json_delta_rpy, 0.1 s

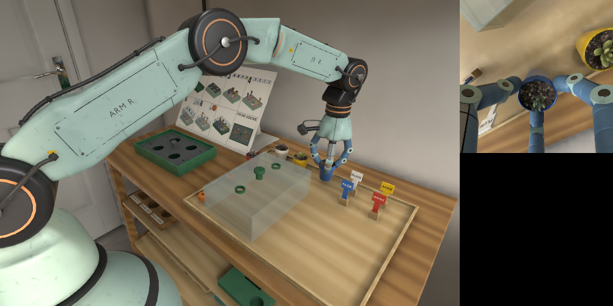R -204 -653 71, 0 1 -100, 43 -90 -1, 40, tips 0 -27 146, 25 15 146, -23 14 146. Base. Camera -474 -19 474, 63 -60 -49, -70 -72 -3

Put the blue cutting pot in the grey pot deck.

{"arm": {"position": {"x": 0.1, "y": -0.1, "z": 4.0}, "grip": 0.17}}
